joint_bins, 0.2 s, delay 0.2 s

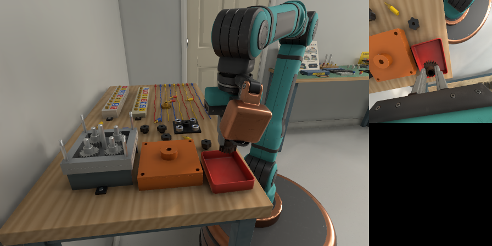R joints -62 -23 117 0 86 -44, 234 320 106, 0 0 -100, -96 -26 0, 21. Camera 273 731 349, 14 -88 -45, -99 -15 -1

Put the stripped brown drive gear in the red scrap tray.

128 128 137 128 118 128 0
